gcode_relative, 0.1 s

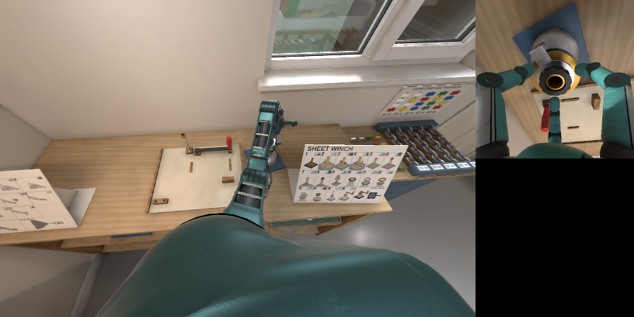R 532 -343 171, 0 0 -100, -57 82 0, 67, tips 0 -42 153, 37 21 153, -36 21 153. Base. Camera 97 -24 768, 53 -19 -83, -33 -94 0

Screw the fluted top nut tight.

G91 G1 X0.0 Y0.0 Z0.0 A0.0 B0.0 C0.0 S59.1
M100 (thumb) 0.0 6.0 0.0
M100 (index) -4.9 -3.3 0.1
M100 (middle) 5.8 -3.5 0.0
